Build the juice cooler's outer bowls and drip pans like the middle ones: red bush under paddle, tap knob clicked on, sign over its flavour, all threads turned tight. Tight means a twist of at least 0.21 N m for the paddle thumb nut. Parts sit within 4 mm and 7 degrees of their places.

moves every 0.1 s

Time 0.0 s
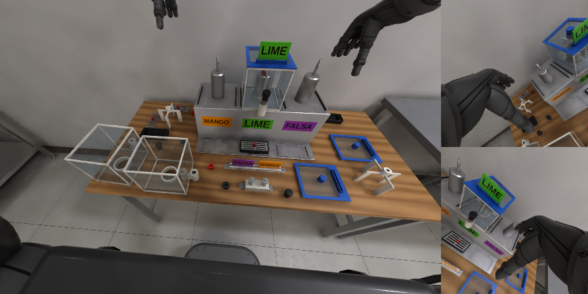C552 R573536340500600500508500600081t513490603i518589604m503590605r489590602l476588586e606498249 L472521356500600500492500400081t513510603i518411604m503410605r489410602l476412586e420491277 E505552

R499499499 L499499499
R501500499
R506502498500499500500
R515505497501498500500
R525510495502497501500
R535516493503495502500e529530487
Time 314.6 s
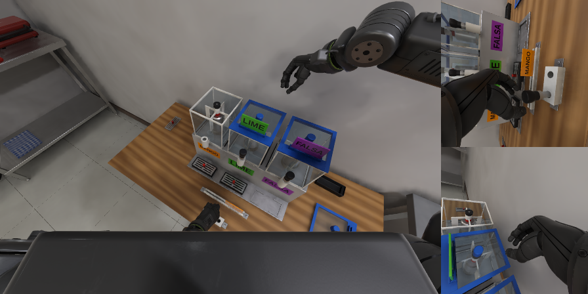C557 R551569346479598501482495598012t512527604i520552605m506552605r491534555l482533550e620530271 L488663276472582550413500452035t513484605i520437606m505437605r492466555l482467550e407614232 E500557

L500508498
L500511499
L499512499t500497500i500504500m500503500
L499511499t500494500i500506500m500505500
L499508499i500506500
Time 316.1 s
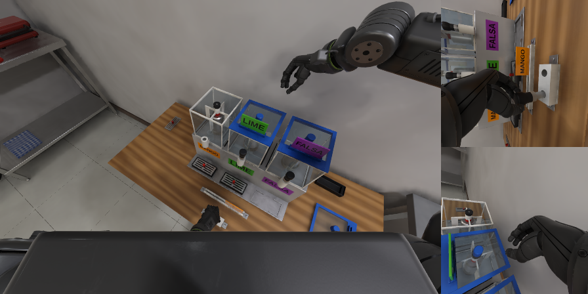C557 R551569346479598501482495598012t512527604i520552605m506552605r491534555l482533550e620530271 L488668276471579554412501452020t512478605i520445606m505446605r492466552l483467547e408615231 E500557

Lm500505498r500500498l500500498
Lr500500498l500500498
Lt502486496r500500498
L499501499r500500498l500499498
Lr500499498
Lt502486496i498510497
L498501500t502484496m500506498l500499499
L498501500500500501500r499499499
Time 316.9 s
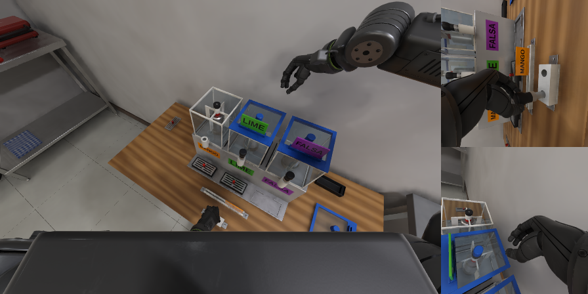C557 R551569346479598501482495598012t512527604i520552605m506552605r491534555l482533550e620530271 L488668276471579554412501452020t512478605i520445606m505446605r492465548l482466544e408615231 E500557

hold
Li499510497l500499499
L499498499
L499494499
L499487500
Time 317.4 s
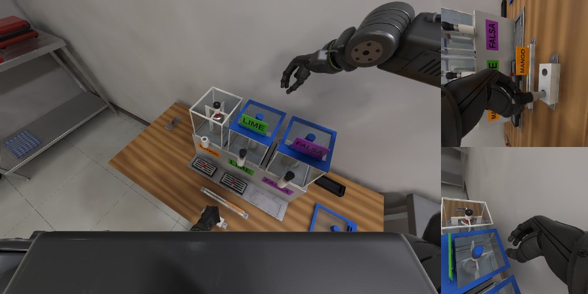C557 R551569346479598501482495598012t512527604i520552605m506552605r491534555l482533550e620530271 L488667276470579554412500452020t512478605i520445606m506446605r491465547l482465543e408614231 E500557

L499481501500501500500
L499475504500502500500
L499471510500505500500
L498466518500508500500e486491522
L497463526500512500500e482487532
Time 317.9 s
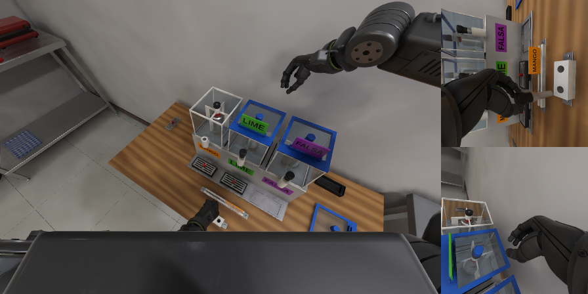C557 R551569346479598501482495598012t512527604i520552605m506552605r491534555l482533550e620530271 L488655281474579556409500458020t512478605i521445606m506446605r491465547l482465543e405613234 E500557

L496459534500516500500e479482541
L495458541500519500500e477476547
L495456544500520500500e476470551
L494455546501521500500e477463553
L495455546500521500500t503483495m499506497r500499499e478457551
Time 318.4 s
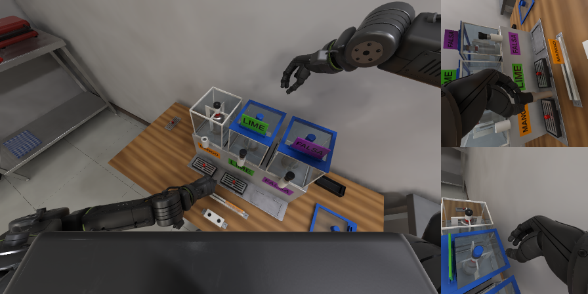C557 R551569346479598501482495598012t512527604i520552605m506552605r491534555l482533550e620530271 L487637299491579561401500485020t512478605i521445606m506446605r491465547l482465543e396602254 E500557

L495455546500521499500e480452548
L495455546500521499500
L494455546500521499500
L494455547499521500500
L495455548499520500500
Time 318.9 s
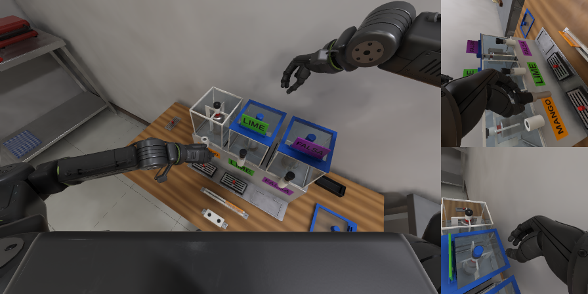C557 R551569346479598501482495598012t512527604i520552605m506552605r491534555l482533550e620530270 L485618319510579561402500517020t512478605i520445606m505446605r491464547l482465542e389580273 E500557

L495457547499520500500
L495460547500520499500
L496468544500520499500
L497478539500518499500
L498489530500515499500
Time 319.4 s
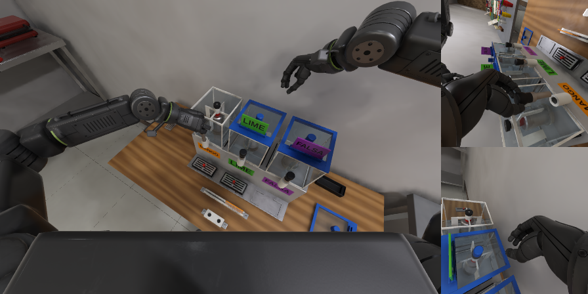C557 R551569346479598501482495598012t512527604i520552605m506552605r491534555l482533550e620530270 L484604339527579555410500545020t512478605i520445606m505446605r491464547l482465542e391567284 E500557

L498498522500511499500
L499506513501507500500
L499510506501503500500
L500510501
hold
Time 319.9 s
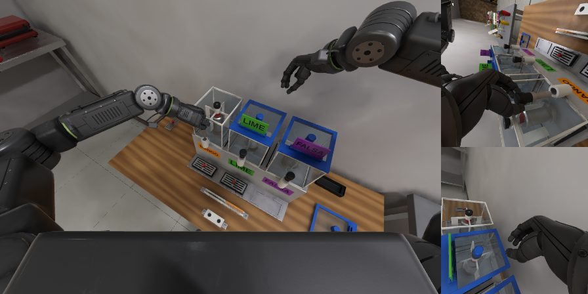C557 R551569346479598501482495598012t512527604i520552605m506552605r491534555l482533550e620530270 L484607344532579553414500552020t512478605i520445606m505446605r491464547l482465542e395569287 E500557

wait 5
L500499498
hold
hold
L500498497499500503500
L501497495498500505500
